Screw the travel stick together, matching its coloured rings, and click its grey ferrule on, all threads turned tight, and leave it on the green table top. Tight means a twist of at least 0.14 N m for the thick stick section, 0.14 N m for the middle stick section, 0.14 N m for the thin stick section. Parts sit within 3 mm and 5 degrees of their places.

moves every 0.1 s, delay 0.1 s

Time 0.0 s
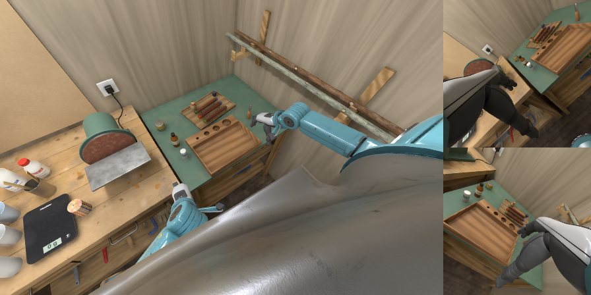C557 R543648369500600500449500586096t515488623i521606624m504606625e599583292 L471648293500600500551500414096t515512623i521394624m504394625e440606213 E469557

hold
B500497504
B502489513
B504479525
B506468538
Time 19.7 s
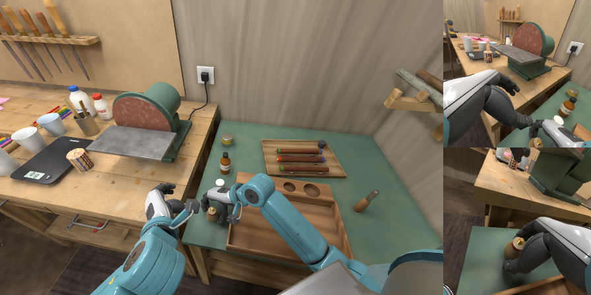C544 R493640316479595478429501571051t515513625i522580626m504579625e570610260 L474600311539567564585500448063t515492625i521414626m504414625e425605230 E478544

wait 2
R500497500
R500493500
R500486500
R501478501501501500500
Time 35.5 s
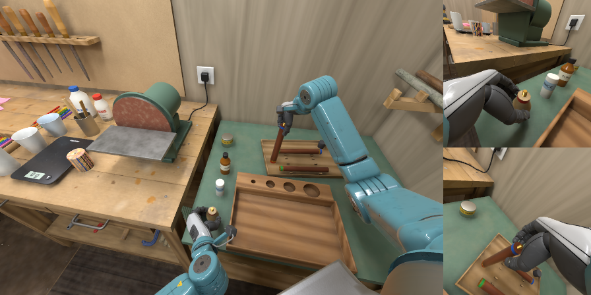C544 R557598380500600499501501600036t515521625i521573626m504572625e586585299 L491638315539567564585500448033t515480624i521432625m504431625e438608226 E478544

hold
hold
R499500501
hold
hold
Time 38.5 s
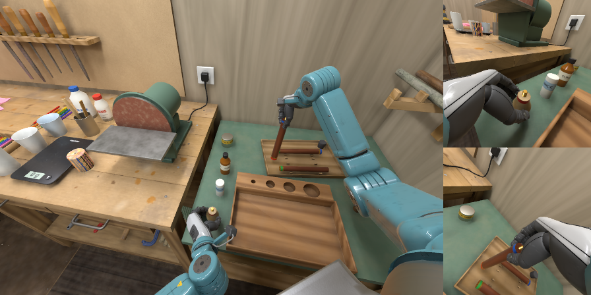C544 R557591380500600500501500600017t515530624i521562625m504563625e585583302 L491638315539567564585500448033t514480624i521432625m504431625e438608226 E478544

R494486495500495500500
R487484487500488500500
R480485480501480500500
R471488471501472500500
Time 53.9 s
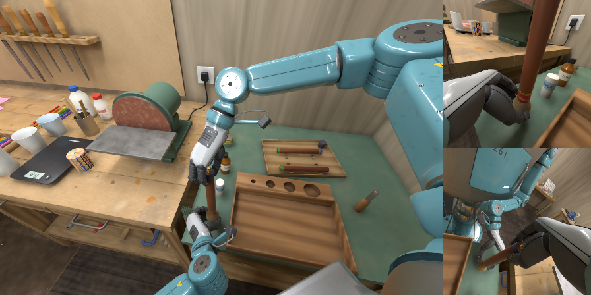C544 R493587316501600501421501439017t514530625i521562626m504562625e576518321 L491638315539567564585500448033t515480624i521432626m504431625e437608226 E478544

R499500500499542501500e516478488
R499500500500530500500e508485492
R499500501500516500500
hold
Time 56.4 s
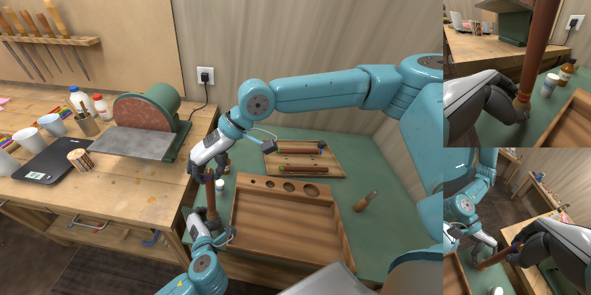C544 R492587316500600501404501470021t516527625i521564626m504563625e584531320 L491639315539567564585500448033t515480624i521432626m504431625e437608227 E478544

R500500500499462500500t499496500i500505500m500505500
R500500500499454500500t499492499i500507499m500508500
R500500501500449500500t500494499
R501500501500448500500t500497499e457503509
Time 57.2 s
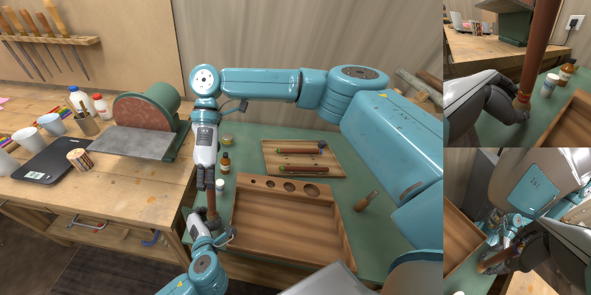C544 R493587316500600499507499400036t515521624i521572625m504572625e553536326 L491638315539567564585500448033t515480624i521432626m504431625e437608226 E478544

R500500501501449500500e462478495
R500500501501449500500e464464492
R500500501501449500500e469463490
R500500502501451499500
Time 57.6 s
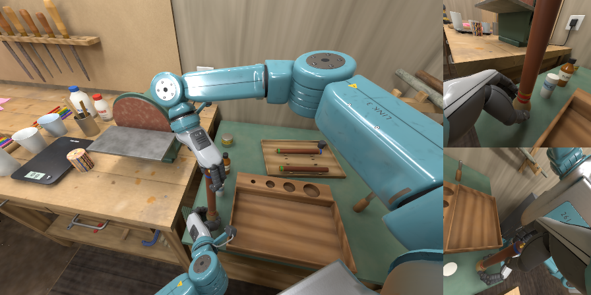C544 R493587316500600500573500432036t515521624i521572625m504572625e538524323 L491638315539567564585500448033t515480624i521432626m504431625e438608227 E478544

R500500501500459500500e485489494
R500500501500470500500
R500500500500484500500
R500501500
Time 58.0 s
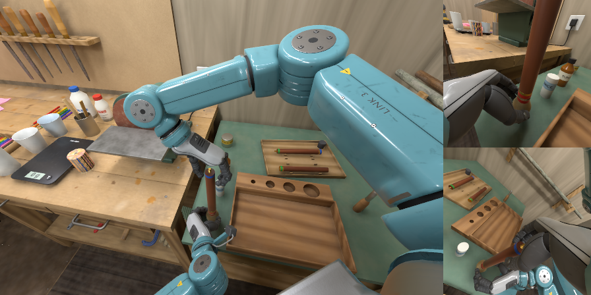C544 R493587317500600500598500479036t515521624i521572625m504572625e534522321 L491639316539567564585500448033t515480624i521432626m504431625e437608227 E478544

hold
hold
hold
R500500500500501501500t500504500i500496500m500495500
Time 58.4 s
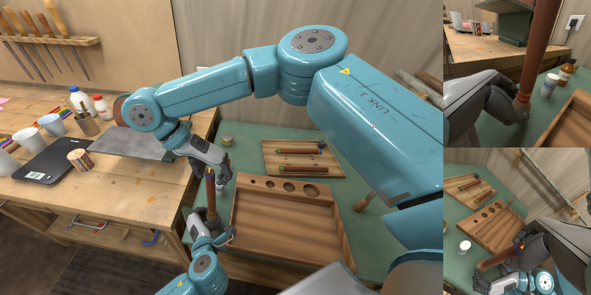C544 R493587317500600500598500481036t515521624i521572625m504572625e534522321 L491639315539567564585500448033t515480624i521432626m504431625e437608227 E478544

R501501499500502501500
Rt500504500i500496500m500495500
R500500500500501500500t500504500i500496500m500495500
R500500500500501500500i500496500m500495500
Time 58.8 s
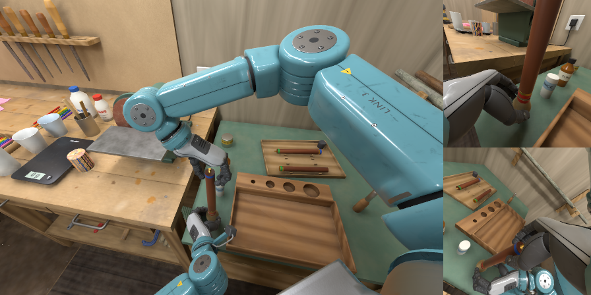C544 R493587316499600500598501479025t515526624i521567625m504566625e535522322 L491639315539567564585500448033t515480624i521432626m504431625e437608227 E478544

R500500500500501500500t500503500i500496500m500495500
R500500500500501500500t500504500i500496500m500495500
R500500500500502500500t500499500i500496500m500501500
R500500500500505500500t500501500i499500500m500499500
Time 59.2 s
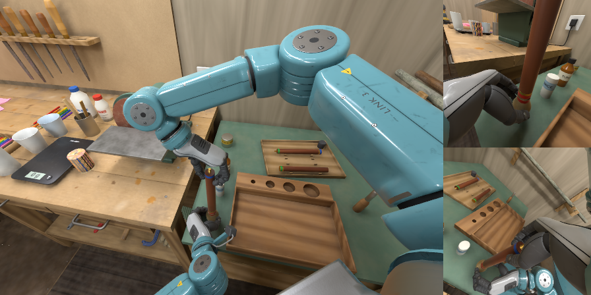C544 R493587316499600500597501477020t515527625i521563625m504562626e535522322 L491639315539567564585500448033t515480624i521432626m504431625e438608227 E478544

R500501501500509500500t500509498i500496499m500497499
R500501501500519500500t501516496i500493498m500494498 Lt501471492
R500500500499529500500i500492497e507504503
R500500500499540500500t502515496i499491497m500493497
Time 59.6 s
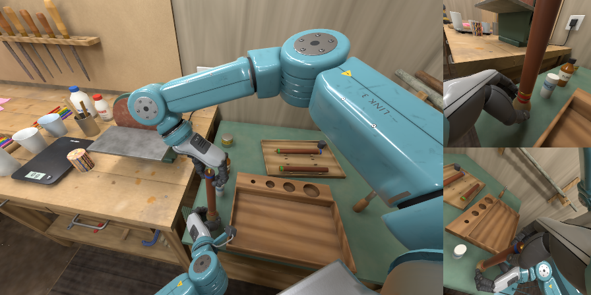C544 R493587316500600500588500452018t515529624i522562625m504562626e537523322 L491639315539567564585500448033t515480624i521432626m504431625e437608226 E478544

R500500500500549500500e523502505
R500500500500553500500
R500500499500553500500t502516495e536501505
R500500499500553500500t502517495i499490497m501493497
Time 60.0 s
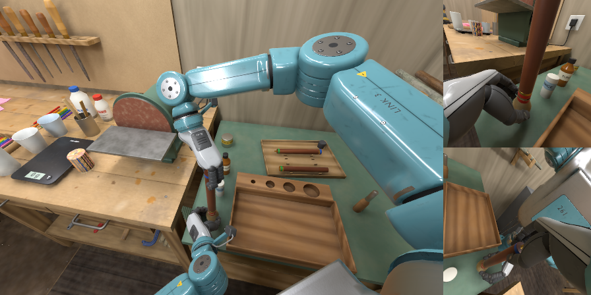C544 R493587316500600501531501405017t515529624i521562625m503562625e548524325 L491639315539567564585500448033t515480624i521432626m504431625e437608226 E478544

R500500500500553500500t502518495e543497501
R499500500499553500500t503520494i499488496m501492497
R499500500499553501500t503521493m501491497e544492495
R499500501500553500500
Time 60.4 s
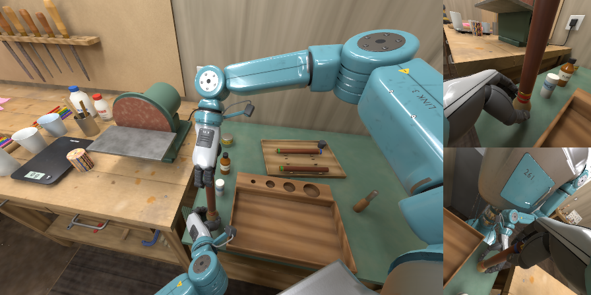C544 R493587316500600500455500411017t515530624i521562625m504562625e567522324 L491638315539567564585500448033t515480624i521432626m504431625e437608226 E478544

R499500501500553500500e539484488
R499500500500552501500e530474485
R499500500500549501500
R499500500499535501500
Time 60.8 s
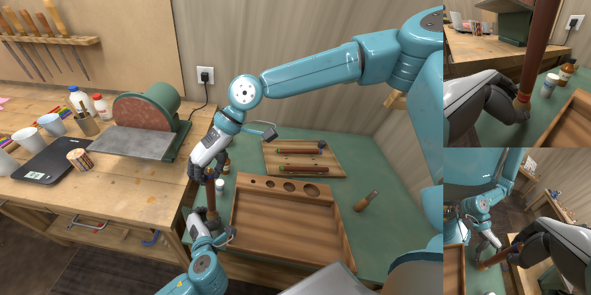C544 R493587316501600501406501465017t515530624i521562625m504562626e579511318 L491638315539567564585500448033t515480624i521432626m504431625e437608227 E478544

R499500500499519501500
R499500501500511500500e499489496
R499500501500509499500
R499500501500509500500e497491497
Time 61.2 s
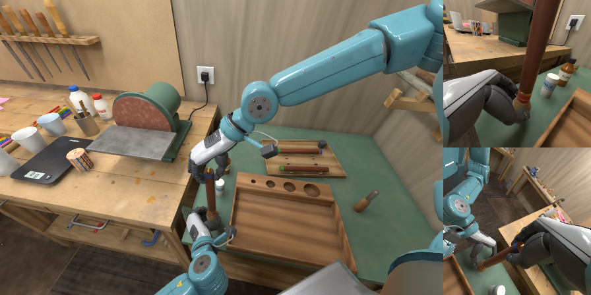C544 R492587316500600500401500487017t515530624i521562625m504562626e579505315 L491638315539567564585500448033t515480624i521432626m504431625e437608226 E478544

R500500500500509500500
Re498494498
R500500500500502500500
hold
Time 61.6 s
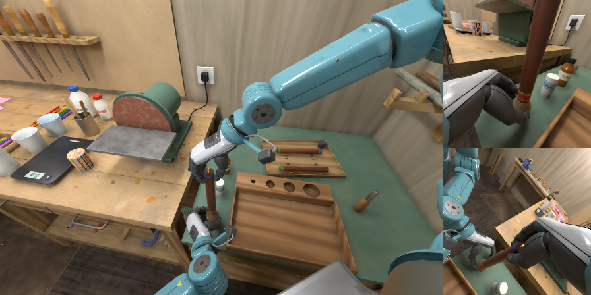C544 R492587316500600500400500495017t516530624i521562625m504562626e578503314 L491639315539567564585500448033t515480624i521432626m504431625e437608226 E478544

hold
hold
Re506511503
Re511520505
R500500501e513526506
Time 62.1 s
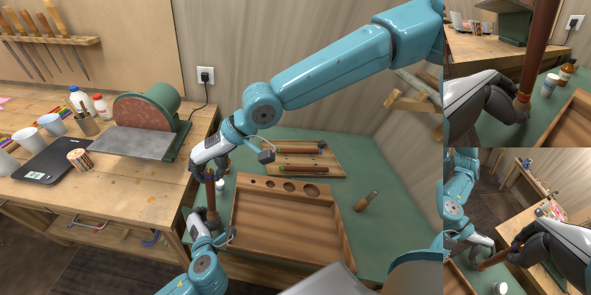C544 R492587316500600500400500495017t516530624i521562625m504562626e580507316 L491638315539567564585500448033t515480624i521432626m504431625e437608226 E478544

Re512528506
Re511527505
Re508526504
hold
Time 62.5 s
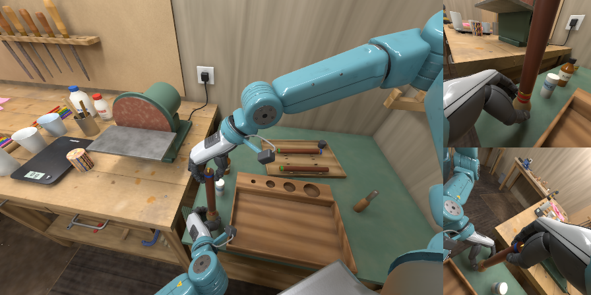C544 R492587316500600500400500495017t516530624i521562625m504562626e585518318 L491638315539567564585500448033t515480624i521432626m504431625e437608226 E478544

hold
hold
R500500500500499500500t501514496i500491498m500494498
R500500500500497500500t500504499i500497499m500498499
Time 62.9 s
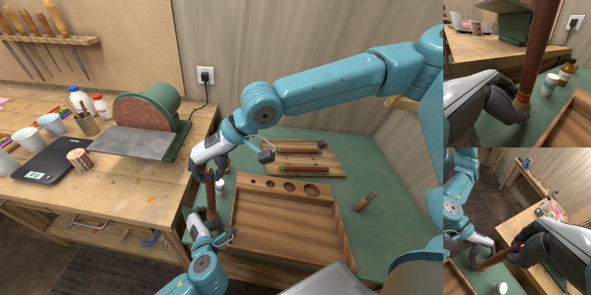C544 R492587316500600500400500495017t516530624i521562625m504562626e585519318 L491638315539567564585500448033t515480624i521432626m504431625e437608226 E478544

R500500500500494500500t500499500i500501500m500501500
R500500500500491500500t500499500i499502500m500502500
R500500501500483500500t500499500i500502500m500502500
R501501501500473499500t500498500i500502500m500502500
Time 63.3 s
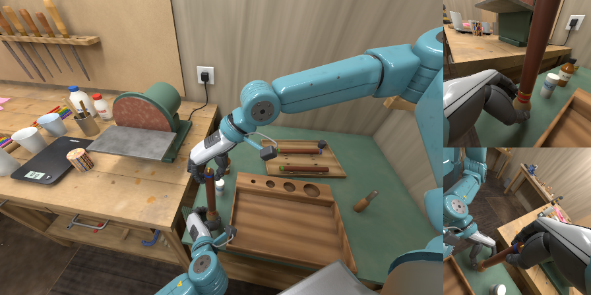C544 R492587316500600501401500484021t516527625i521564625m504564626e585520318 L491638315539567564585500448033t515480624i521432626m504431625e437608226 E478544

R501501500500462499500t499494500i500506500m500508500
R500500500499453500500t499493500i500507500m500509500
R500500500499449500500t500496500e466514512
R500500500500447500500t500499500m500502500
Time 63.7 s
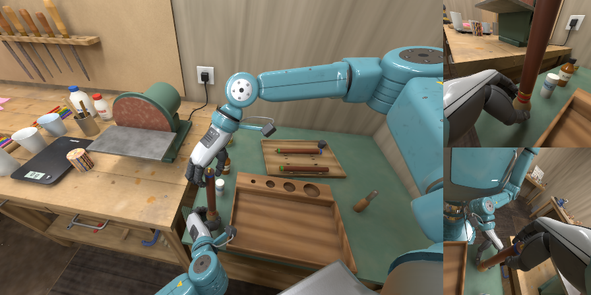C544 R493587316501600500433500426035t515521625i521571625m504572626e575529323 L491638315539567564585500448033t515480624i521432626m504431625e437608226 E478544

R500500501500446500500
R500501501500446500500e451505506
R501501501501447500500
R501500501501447500500e456497499
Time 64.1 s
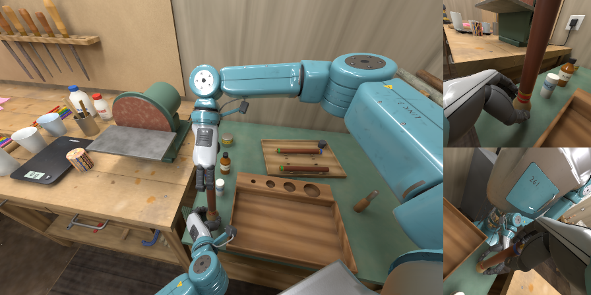C544 R493587316500600499496499400036t515521625i521572625m504572626e560531325 L491638315539567564585500448033t515480624i521432626m504431625e438608226 E478544

R501500501501447500500
R500500501501448500500e463486494
R500500501501456499500e470478493
R500500502501468499500e480478493
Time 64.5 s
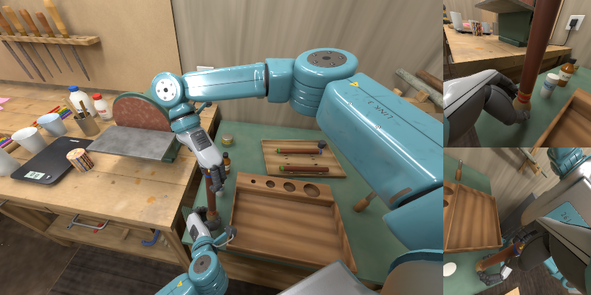C544 R493587316500600500571500429036t515521625i521572625m504572626e540527324 L491638315539567564585500448033t515480624i521432626m504431625e438608226 E478544

R500501501501482500500
hold
R501501500500499500500
hold
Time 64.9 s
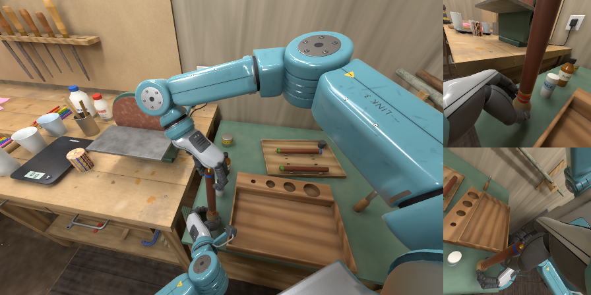C544 R493587316500600500581500442036t515521625i521572625m504572626e538524323 L491638315539567564585500448033t515480624i521432626m504431625e437608226 E478544

hold
R500500501500501500500t500503500i500498500m500497500
R500500502500502500500t500506500i500495500m500494500
Rt500506500i500495500m500494500
R501500500500501500500t500505500i500495500m500494499
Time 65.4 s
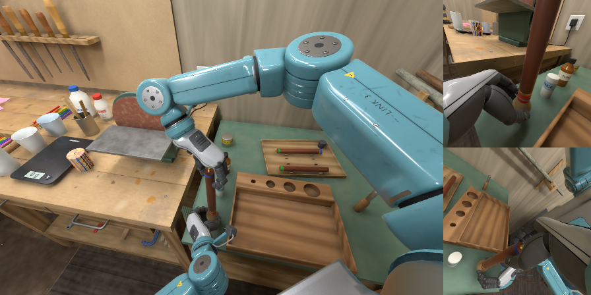C544 R493587317500600500580500440028t515525625i521569625m504568626e538524323 L491638315539567564585500448033t515480624i521432626m504431625e437608226 E478544

R501500500500501500500t500505500i500495500m500494499
Rt500505500i500495500m500494500
R499500501500501500500t500500499i500495500m501500500
R499500500500502500500t500505498i500497499m500499499
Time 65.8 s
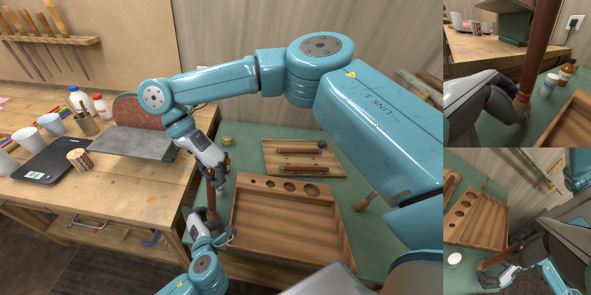C544 R493587316500600500580500439020t515528625i521564626m504563626e538524323 L491638315539567564585500448033t515480624i521432626m504431625e437608226 E478544

R500500500500505500500t501514496i500493498m500496498 Lt499471491i499520493m500509497
R500500500500509500500t502520494i499490496m500494497
R500500500500519500500t502515496i499492497m500495498
R500500500500529500500t502515496i499491497m501494498e516501503
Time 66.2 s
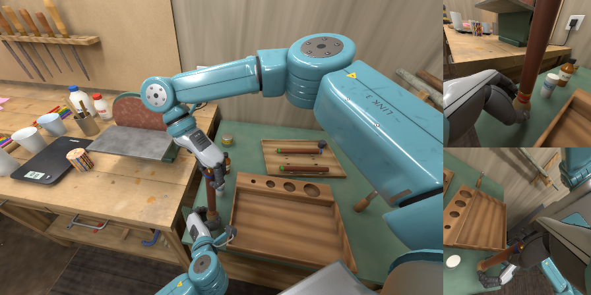C544 R493587316500600500573500431018t515530624i521562625m504563625e539525323 L491638315539567564585500448033t515480624i521432625m504431625e437608226 E478544

R500500500500539501500
R500500500500546501500e533499504
R500500500499549500500t502516496m500494498
R500500500499550500500t502518495i499489497m500493498
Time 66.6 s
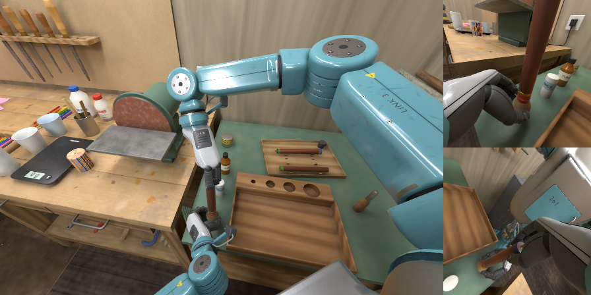C544 R493587316500600501521501402018t515530624i521563625m504563625e549525325 L491638315539567564585500448033t515480624i521432625m504431625e437608226 E478544

R499500500500550500500t503520494i499488496m500492497e543495498
R499500500500550500500t503520493i499487495
R499500500500550500500e542490492
R499500501500550500500
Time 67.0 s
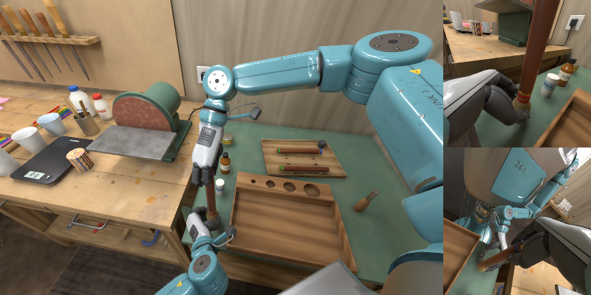C544 R493587316501600500450501413017t515530624i521562625m504563625e566524324 L491638315539567564585500448033t515480624i521432625m504431625e437608226 E478544

R499500501500550501500t502518494i500489496m501493497e533481487
R499500500500548501500t502520493i500487496
R499500500499539501500e516477488
R499500501499529501500m500492497e509485492
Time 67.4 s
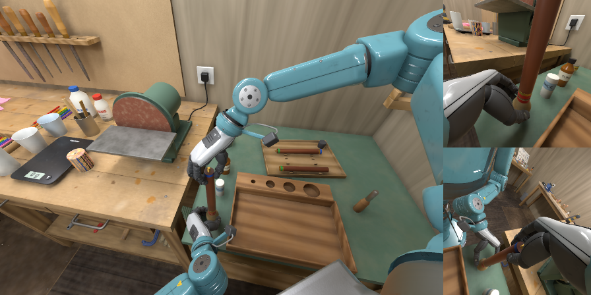C544 R493587316500600500404500472017t515530624i522562625m504563625e581514318 L491638315539567564585500448033t515480624i521432625m504431625e437608227 E478544

R499500501499516500500t502517495i498490497m500493498
R499500500500506500500t502514496i498492497m500494498
Ri499491497
hold
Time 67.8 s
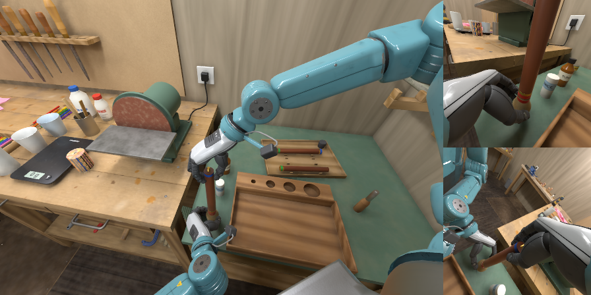C544 R492587316500600500401500486017t516530624i521563625m504563625e582511317 L491638315539567564585500448033t515480624i521432625m504431625e437608226 E478544

Rt501514496e502504501
Re504514503
Re507522504
Re509523503
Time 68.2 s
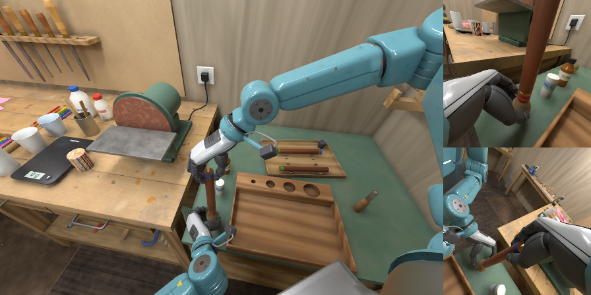C544 R492587316500600500401500486017t516530624i522563625m504563625e584517318 L491639315539567564585500448033t515480624i521432625m504431625e437608227 E478544

Re507524503
Re506526503 Le500501499
Rt501516495i499490497e504525502
Rt501514496i499491498
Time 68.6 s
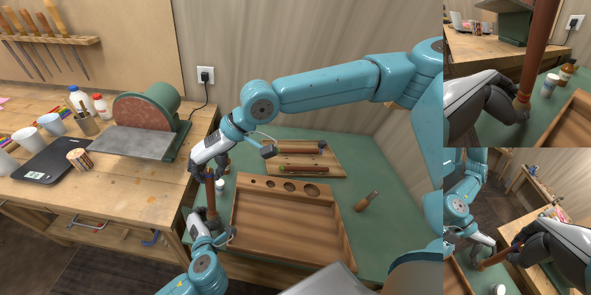C544 R492587316500600500401500486017t516530624i521563625m504563625e586527319 L491638315539567564585500448033t515480624i521432625m504431625e437608226 E478544

Ri499491497
hold
hold
R500500501500499500500t500508498i500495499m500497499
R500500501500497500500t500501500i500499500m500499500
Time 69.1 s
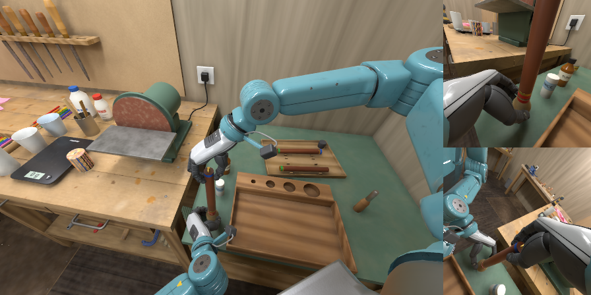C544 R492587316500600500401500485018t516530624i521563625m503563625e587528319 L491638315539567564585500448033t515480624i521432625m504431625e437608226 E478544

R500500500500494500500t500499500i500501500m500501500
R500500500500491500500t500499500i500502500m500502500
R500500500500483500500t500499500i500502500m500503500
R500500500500473500500t500498500i500503500m500503500
